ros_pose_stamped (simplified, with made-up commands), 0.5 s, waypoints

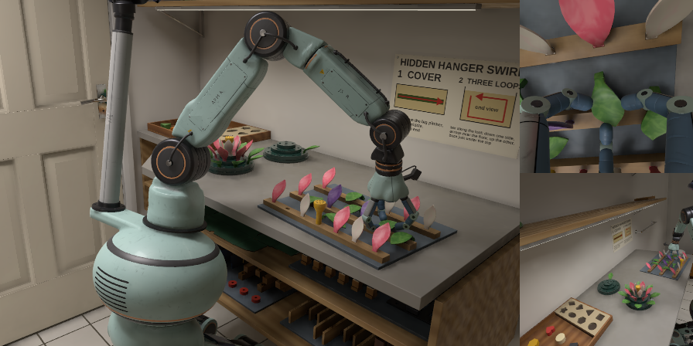R 178 -472 26, 15 -1 -99, -80 -59 -11, 40, tips 0 -27 133, 25 14 133, -24 14 133. Base. Camera -830 -818 499, 77 55 -32, 59 -81 2
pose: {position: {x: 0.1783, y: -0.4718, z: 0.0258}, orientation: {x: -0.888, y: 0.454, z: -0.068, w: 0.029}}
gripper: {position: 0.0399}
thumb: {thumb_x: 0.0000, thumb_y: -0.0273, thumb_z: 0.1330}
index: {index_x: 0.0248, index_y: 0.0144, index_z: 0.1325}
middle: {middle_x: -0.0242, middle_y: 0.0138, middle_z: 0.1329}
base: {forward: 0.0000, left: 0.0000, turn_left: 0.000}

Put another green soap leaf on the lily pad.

pose: {position: {x: 0.1783, y: -0.4718, z: 0.0375}, orientation: {x: -0.890, y: 0.450, z: -0.074, w: 0.031}}
gripper: {position: 0.0249}
thumb: {thumb_x: 0.0000, thumb_y: -0.0222, thumb_z: 0.1308}
index: {index_x: 0.0196, index_y: 0.0110, index_z: 0.1296}
middle: {middle_x: -0.0187, middle_y: 0.0117, middle_z: 0.1299}
